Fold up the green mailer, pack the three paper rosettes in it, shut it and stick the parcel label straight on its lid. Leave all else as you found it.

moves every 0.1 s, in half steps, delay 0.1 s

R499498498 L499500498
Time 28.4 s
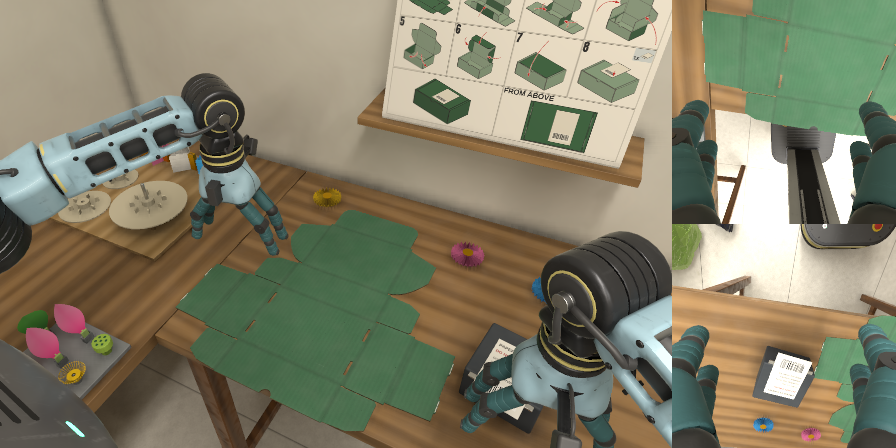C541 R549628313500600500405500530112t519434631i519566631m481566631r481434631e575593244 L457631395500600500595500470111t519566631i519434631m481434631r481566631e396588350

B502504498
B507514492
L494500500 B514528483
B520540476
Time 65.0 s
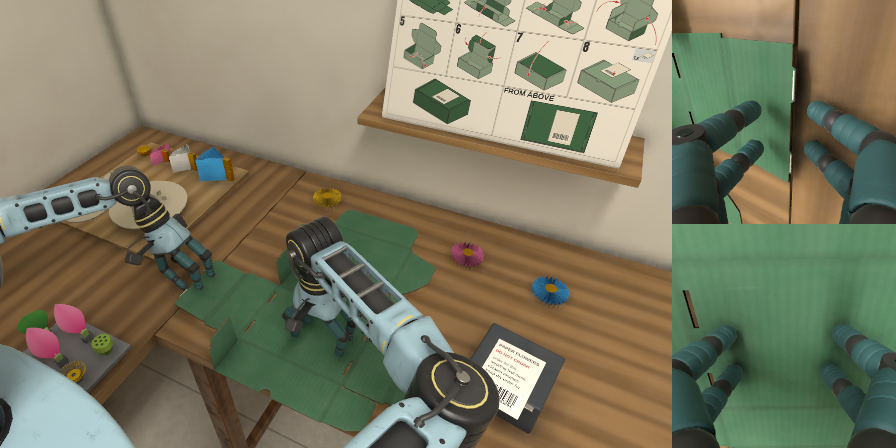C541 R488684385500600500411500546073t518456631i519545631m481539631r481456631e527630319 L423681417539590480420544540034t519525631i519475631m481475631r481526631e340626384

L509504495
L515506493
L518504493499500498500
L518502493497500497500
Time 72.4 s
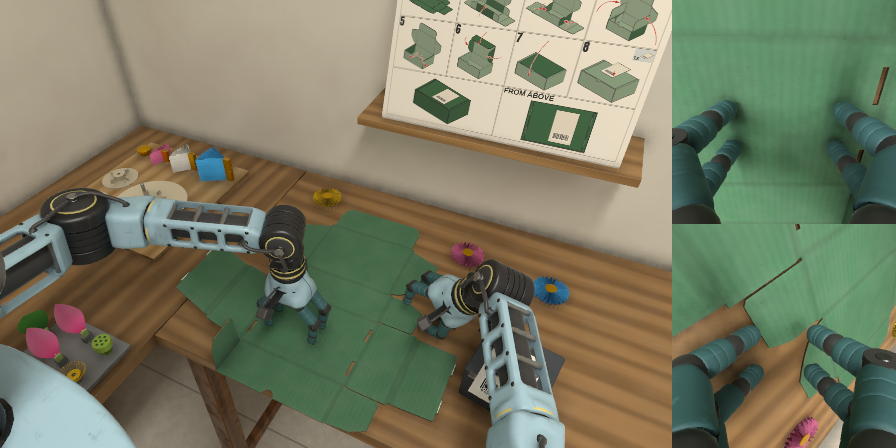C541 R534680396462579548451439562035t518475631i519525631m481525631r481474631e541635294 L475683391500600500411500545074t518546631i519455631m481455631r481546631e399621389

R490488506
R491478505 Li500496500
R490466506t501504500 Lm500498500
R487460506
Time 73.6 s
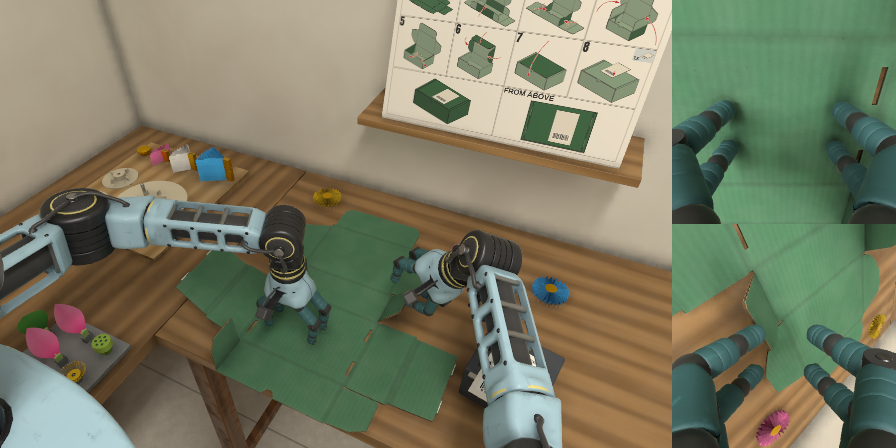C541 R530670397462579548451439562030t519479630i519525631m481525631r481474631e541631297 L475684391500600500411500545074t518545631i519455631m481452631r481545631e399621389

R522572489t500497501 Lm500502500
R493548504t499496501
R476514512501500502500 Lt500501501i500494501r500500501
R476484512503500503500 Lm500503501
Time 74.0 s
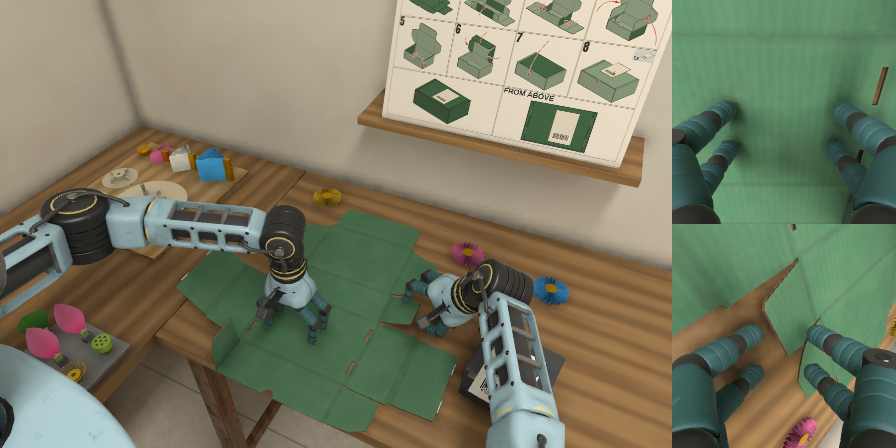C541 R534680396462579549452438562033t519476631i519525631m481525631r481474631e541635294 L475684391500600500411500545074t518545631i519455631m481453631r481545631e399621389

R478460511508500506500
R474444512512500508500
R460440518513500510500 Lm500503500
R444444527511500509500
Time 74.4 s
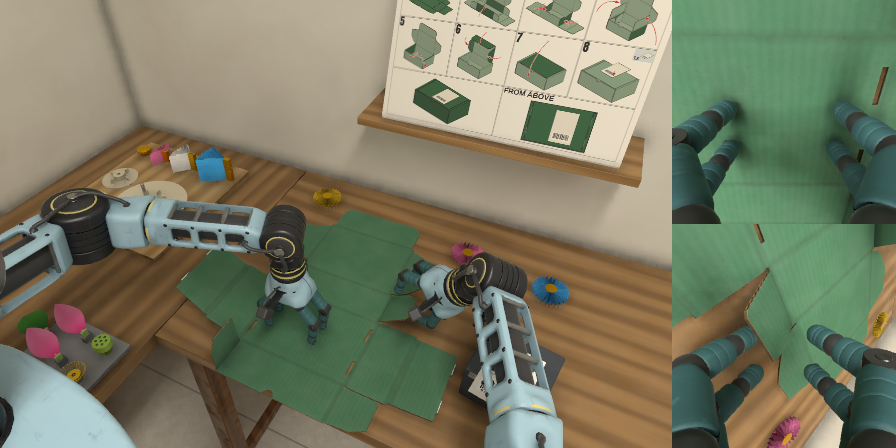C541 R530674398459575552454434559035t518474632i519525631m481525631r481474631e541635294 L475683391500600500411500545074t518545631i519455631m481454631r481546631e399621389

R431458533508500506500 Li500493500
R422480538t501501499
R420504539503500503500
R425530538 Lt501501500i500492500
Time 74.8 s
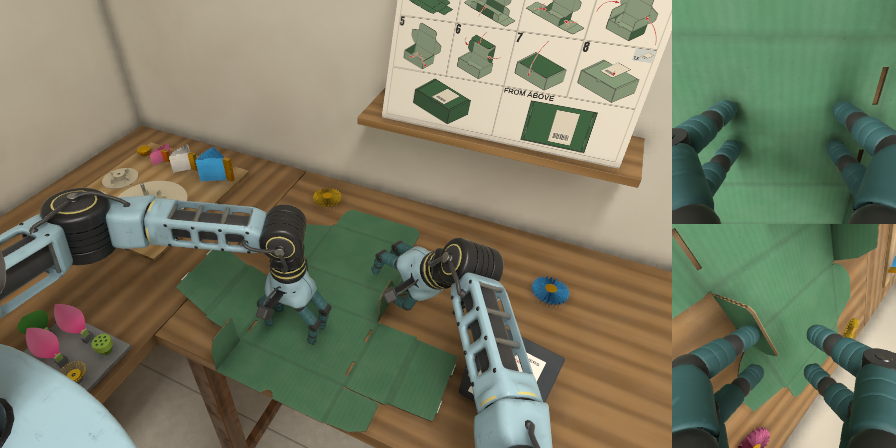C541 R518667403457571556456430556036t519474631i519525631m481525631r481474631e540634296 L475683391500600500411500545074t518545631i519455631m481455631r481546631e399621389

R435546535 Lm500501500
R448558526t500501500
R463556518t500501500
R478546511 Lr500501500
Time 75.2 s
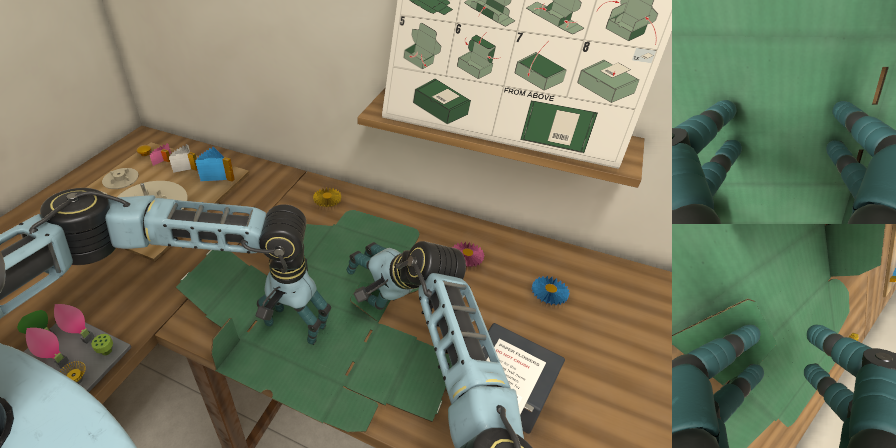C541 R508675409456571556457429556035t519475631i519525631m481525631r481474631e536637302 L475683391500600500411500545074t519545631i519455631m481455631r481545631e399621389

R490532506 Li500492499
Rt499500500 Lt500501500m500500501
R502488499499500498500t499498501 Lm500499500
R509444498495500497500t499496501 Lm500499500
